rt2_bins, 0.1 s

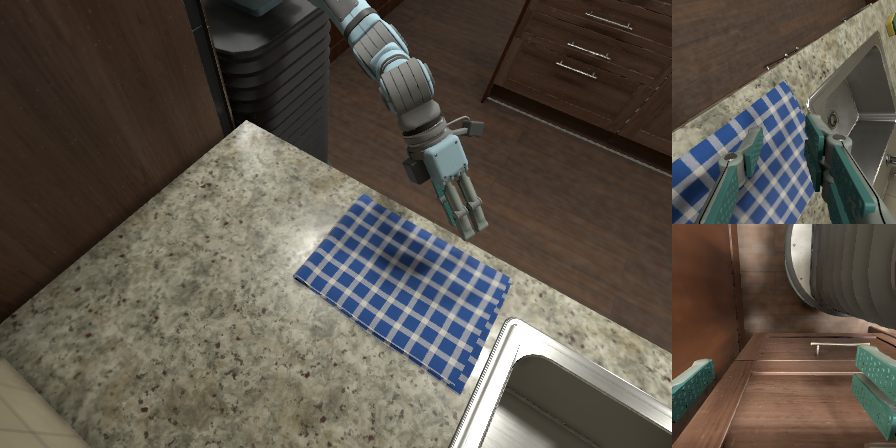R 222 -252 706, 0 0 -100, 0 100 0, 120. L 348 764 1023, 10 67 -74, 47 63 62, 40. Camera 747 768 1527, -46 -28 -85, -57 82 3

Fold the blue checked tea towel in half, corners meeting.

0 128 128 128 128 128 128 0 129 132 126 130 135 115 169
